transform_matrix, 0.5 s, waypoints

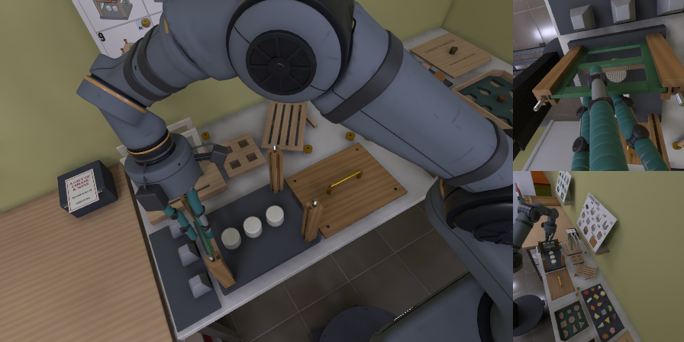R 447 313 170, -26 -1 -97, 83 51 -23, 24. Base. Camera 192 273 670, 53 -19 -82, -46 -89 -9
matrix: -0.491 0.831 -0.261 0.447 0.863 0.505 -0.013 0.313 0.121 -0.232 -0.965 0.170; gripper: 0.024
base: 0.000 0.000 0.000

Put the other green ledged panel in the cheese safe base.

matrix: -0.365 0.903 -0.228 0.474 0.922 0.384 0.046 0.307 0.129 -0.194 -0.973 0.217
